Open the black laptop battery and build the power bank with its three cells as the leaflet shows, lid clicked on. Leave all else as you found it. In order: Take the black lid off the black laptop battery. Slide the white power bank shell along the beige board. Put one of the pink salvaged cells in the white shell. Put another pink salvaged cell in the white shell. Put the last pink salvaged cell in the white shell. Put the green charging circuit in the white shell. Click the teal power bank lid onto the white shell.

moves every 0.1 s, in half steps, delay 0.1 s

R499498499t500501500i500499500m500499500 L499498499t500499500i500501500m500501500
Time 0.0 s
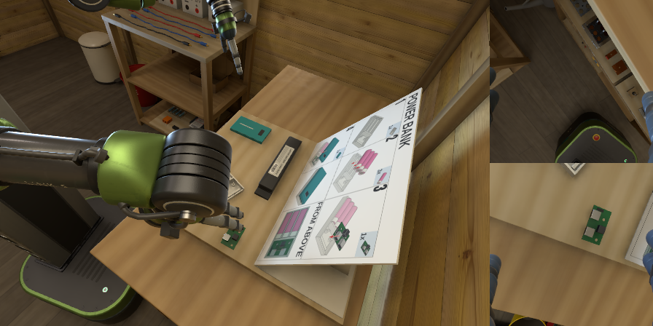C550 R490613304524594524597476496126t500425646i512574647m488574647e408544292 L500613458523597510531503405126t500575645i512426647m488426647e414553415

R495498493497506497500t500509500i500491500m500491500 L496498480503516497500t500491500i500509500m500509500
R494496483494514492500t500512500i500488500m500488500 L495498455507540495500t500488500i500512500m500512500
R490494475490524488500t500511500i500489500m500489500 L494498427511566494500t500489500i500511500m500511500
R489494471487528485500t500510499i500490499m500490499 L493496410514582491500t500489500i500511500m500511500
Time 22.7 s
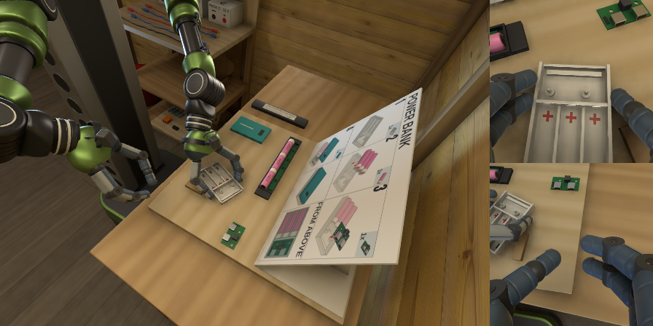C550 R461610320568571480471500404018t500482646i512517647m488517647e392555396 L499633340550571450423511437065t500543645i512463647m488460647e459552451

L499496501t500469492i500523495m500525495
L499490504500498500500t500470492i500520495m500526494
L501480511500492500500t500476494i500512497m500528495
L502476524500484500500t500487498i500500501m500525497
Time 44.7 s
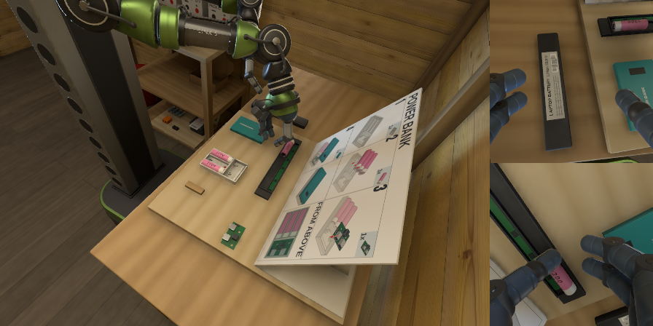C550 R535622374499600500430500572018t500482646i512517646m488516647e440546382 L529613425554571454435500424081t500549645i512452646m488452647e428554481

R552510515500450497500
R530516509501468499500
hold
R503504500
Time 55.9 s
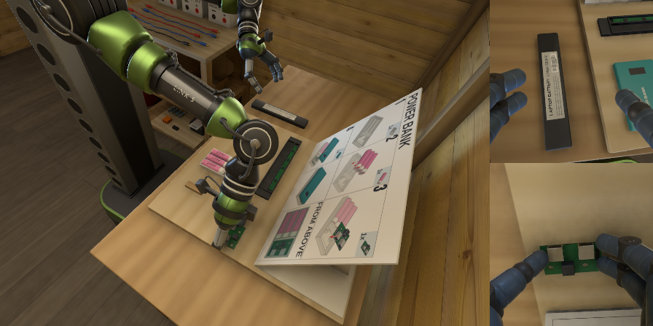C550 R505634309500600500545500589041t500471646i512529647m488530647e442542358 L529613425554571454435500424081t500549645i512452646m488452647e428554481

hold
Rm500494500
Ri500494500m500499500
R496502499
R496500499i500498499m500498499
R496496499t500504499i500495499m500495499
R496490499t500508498i500493498m500493498
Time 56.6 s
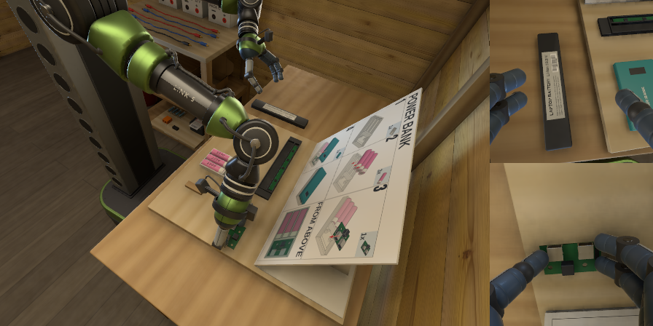C550 R505634309500600500546500589041t500471646i512529647m488528647e442542358 L529613425554571454435500424081t500549645i512452646m488452647e428554481

R497480500t500510497i500492498m500492498
R497464503499502499500i500492498m500492498
R497454506500508497500t500509498
R499458516498528493500
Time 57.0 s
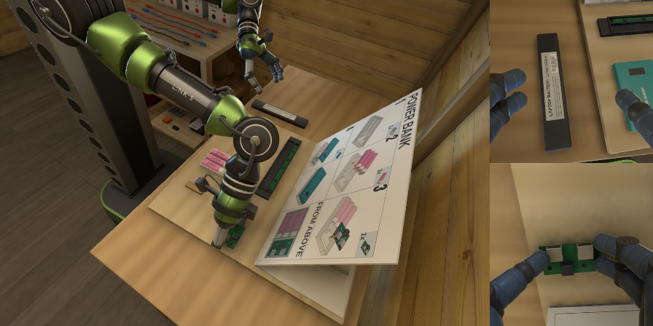C550 R505631309500600500546500589039t500472645i512528647m488528647e440543359 L529613424554571454435500424081t500549645i512452646m488452647e428554481

R500472524498550487500
R500486535496570483500
R499492540498582479500
R499494543500586479500
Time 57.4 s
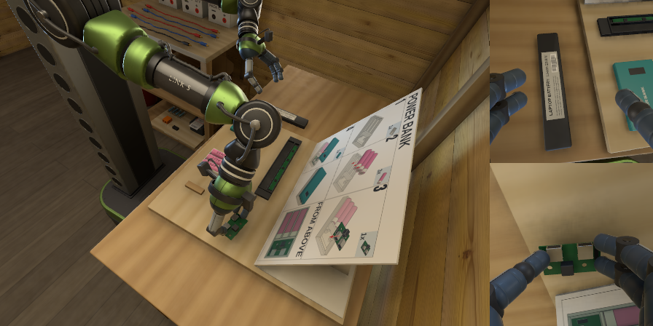C550 R505626313507600497570497572039t500472645i512528647m488528647e437545362 L529613424554571454435500424081t500549645i512452646m488452647e428554481

R499494543503588479500
R498494544508588480500
R499494543510588480500
R499494543512588481500
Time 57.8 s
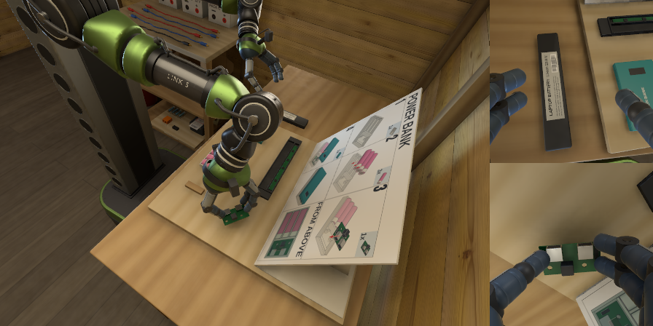C550 R506625320517598492595485528039t500472645i512528647m488528647e435547363 L529613424554571454435500424081t500549645i512452646m488452647e428554481

R500494541513588482500
R501494544516590485500
R501494544519590485500
R502494542521588489500
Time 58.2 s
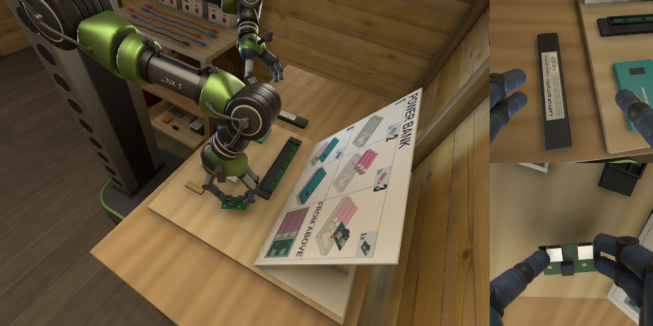C550 R506624327522597489596476483039t500472645i512528647m488528647e433548364 L529613424554571454435500424081t500549645i512452646m488452647e428554481

R500494541522588491500
R500494541522588493500
R499494543522588496500
R502494542523588499500
